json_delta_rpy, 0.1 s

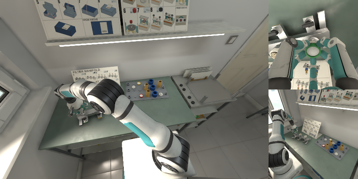R 479 526 121, 7 0 -100, 83 55 6, 37, tips 0 -28 146, 26 -8 147, 16 21 147, -15 21 147, -26 -9 146. Base. Camera 19 177 816, 65 -12 -75, -18 -98 0

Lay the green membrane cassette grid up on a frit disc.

{"arm": {"grip": 0.25}}
